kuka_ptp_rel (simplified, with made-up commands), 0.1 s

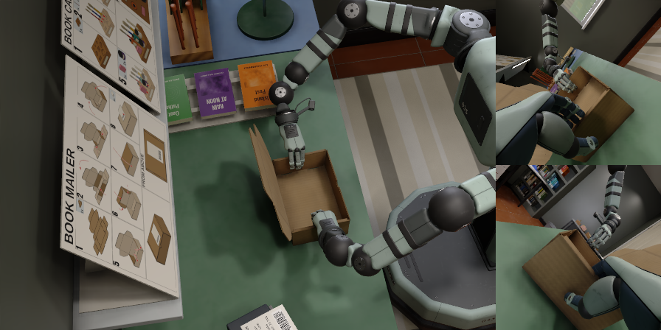R joints 96 35 44 72 -13 -49 -101, 536 -114 35, 2 39 -92, 0 92 39, 4, tips 13 30 102, 14 47 104, 4 47 104, -11 49 101. L joints 115 20 8 76 -46 -41 -74, 530 134 83, 2 -22 -98, 1 98 -22, 34, tips 12 -16 105, 18 -63 105, 2 -64 106, -11 -63 102. Torso joints 636. Base. Camera 802 930 1653, -6 -55 -83, -97 21 -7

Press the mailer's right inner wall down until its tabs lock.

R: PTP_REL {A1 0.58, A2 -0.54, A3 -0.79, A4 0.27, A5 0.61, A6 0.76, A7 -0.08}
R: GRIP(0.0)
R: SET_thumb({thumb_x 0.2, thumb_y 1.0, thumb_z -1.1})
L: GRIP(38.0)
